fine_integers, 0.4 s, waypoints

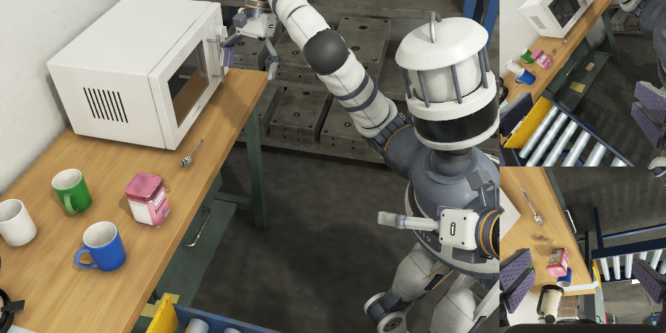R 286 -463 295, 36 18 -92, -49 87 -2, 120. L 262 105 299, 15 -83 -53, -90 11 -43, 120. Camera 693 487 920, -28 -69 -67, -89 44 -8
28554,-46292,29511,-6972,26433,1245,12000,26225,10498,29900,13968,-20073,12258,12000

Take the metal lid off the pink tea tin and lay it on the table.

28686,-46317,28719,-6972,26433,1245,12000,26359,10472,29086,13968,-20073,12258,12000
